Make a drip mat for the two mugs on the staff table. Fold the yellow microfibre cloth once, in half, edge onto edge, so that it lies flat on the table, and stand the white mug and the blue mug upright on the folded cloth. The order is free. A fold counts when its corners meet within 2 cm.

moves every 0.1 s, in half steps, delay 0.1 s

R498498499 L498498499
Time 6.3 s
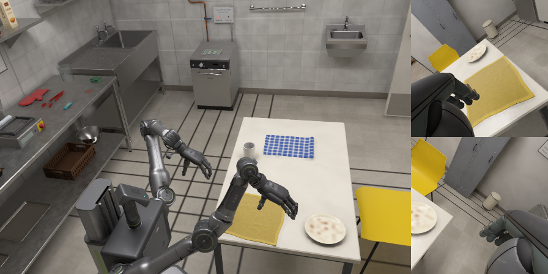C534 R553769502500600500597500475114t518487647i525624648m505625649r485625645l467623622e478778480 L464801600500600500403500525114t518513647i525376648m505376649r485375645l467377622e396772677

R498496499 L498496499
R496490499e499492502 L498490499e507494502
R496482499e500486502 L498482499e504484501
R495474497e502476500 L497472497e507474502
R497466497e500466502 L497464497e507466502
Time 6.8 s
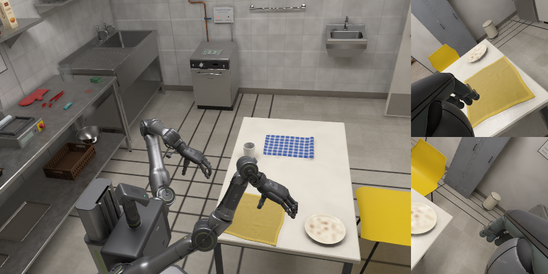C534 R553767502500600500597500475114t518487647i525624648m505625649r485625645l467623622e478776480 L464799600500600500403500525114t518513647i525376648m505376649r485375645l467377622e396770677

R498456499e500458502 L498456499e507458502
R498446499e497446503 L498448499e504450501
R496438499e493436504 L498438499e500444498
R495432497e489428507 L498432499e494440493
R495438497e493436504 L498436499e497442497
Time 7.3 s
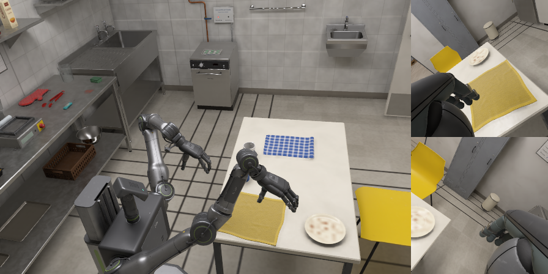C534 R553758502500600500597500475114t518487647i525624648m505625649r485625645l467623622e477768480 L464789600500600500403500525114t518513647i525376648m505376649r485375645l467377622e396762677

R496440499e495438503 L498440499e500444498
R498446499e499446502 L497444497e504448501
R498446499e499444502 L497444497e505448503
R497446497e502450501 L497448497e509450504
R495446497e500448502 L496446499e509448504
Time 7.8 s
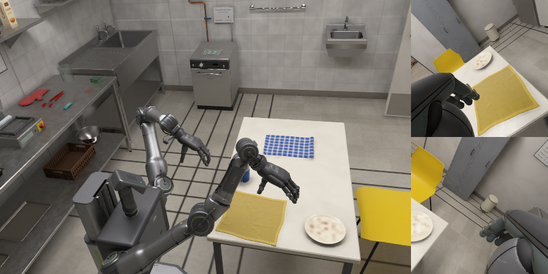C534 R553744502500600500597500475114t518487647i525624648m505625649r485625645l467623622e476753481 L464776600500600500403500525114t518513647i525376648m505376649r485375645l467377622e394748676

R497444497e499444502 L498444499e507448502
R498446499e499444502 L498444499e507448502
R496446499e500446502 L498446499e507448502
R496448499e502450501 L497448497e509450504
R496444499e499446502 L498444499e507448502
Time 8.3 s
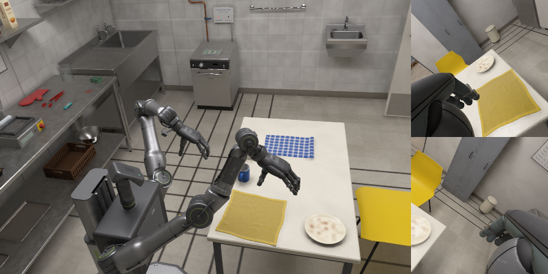C534 R553734502500600500597500475114t518487647i525624648m505625649r485625645l467623622e476744481 L464766600500600500403500525114t518513647i525376648m505376649r485375645l467377622e394739676

R497444497e499444502 L498444499e507448502
R495444497e499446502 L496444499e507448502
R495446497e500448502 L495446497e507448504
R496444499e500446502 L497444497e507446502
R498442499e499440502 L497442497e504444501
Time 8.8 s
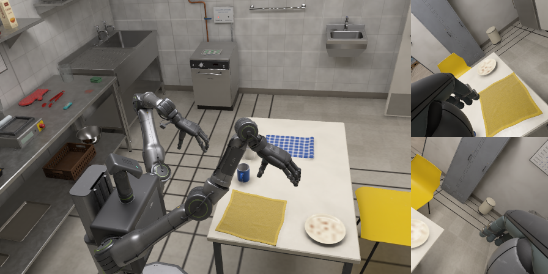C534 R553723502500600500597500475114t518487647i525624648m505625649r485625645l467623622e476733481 L464755600500600500403500525114t518513647i525376648m505376649r485375645l467377622e394728676

R498442499e499442502 L498442499e507444502
R495442497e499442502 L498442499e507446502
R495444497e500446502 L498444499e509448504
R495444497e500446502 L498444499e507448502
R497444497e499444502 L497444497e507446502
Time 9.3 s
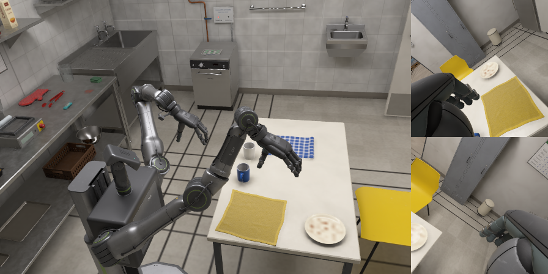C534 R553712502500600500597500475114t518487647i525624648m505625649r485625645l467623622e476721481 L464744600500600500403500525114t518513647i525376648m505376649r485375645l467377622e394716676

R496444499e499444502 L495442497e507446502
R496442499e499442502 L495440497e504444501
R496444499e500444502 L496442499e507446504
R495444497e500444502 L498444499e509446504
R495446497e500446502 L498446499e509448504
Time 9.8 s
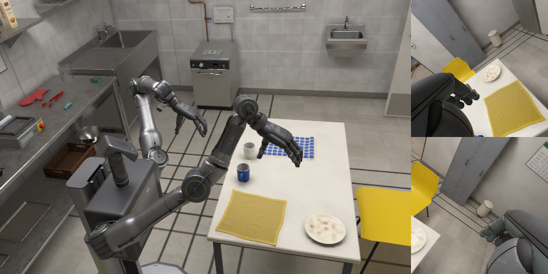C534 R553700502500600500597500475114t518487647i525624648m505625649r485625645l467623622e476710481 L464732600500600500403500525114t518513647i525376648m505376649r485375645l467377622e394705676

R495444497e499444502 L498444499e506446501
R495444497e499444502 L497444497e507448502
R495442497e499442502 L497442497e507446502
R495446497e500448502 L495446497e512448505
R498452499e506456501 L498450499e516452508
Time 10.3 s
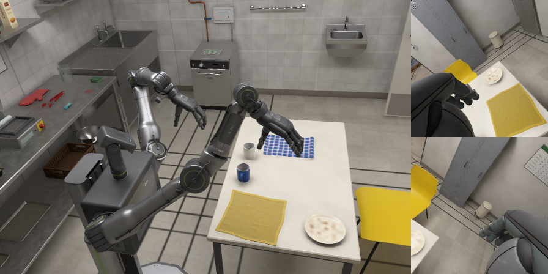C534 R553689502500600500597500475114t518487647i525624648m505625649r485625645l467623622e476698481 L464721600500600500403500525114t518513647i525376648m505376649r485375645l467377622e394693676

R498460499e510466498 L498460499e521458511
R498468499e506472501 L498468499e517468510
R496478499e502480501 L498478499e512480505
Le507490502
L495492497
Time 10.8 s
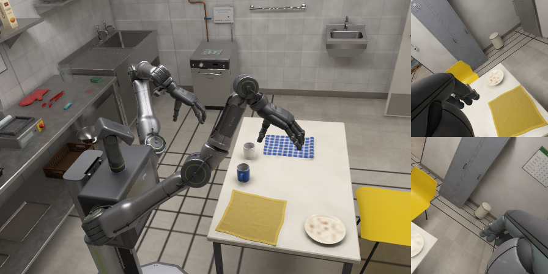C534 R553682502500600500597500475114t518487647i525624648m505625649r485625645l467623622e478691480 L464714600500600500403500525114t518513647i525376648m505376649r485375645l467377622e396685678

hold
hold
hold
R493476479503502495500 L502492483490504500500t500499501i500502501m500502500r500502500l500501501
R490454459505506488500 L504488466480506503500t500495501i500505501m500505500r500505500l500504502
R486428435508510484500 L508480449468510506500t500492501i500508501m500508500r500508500l500506503
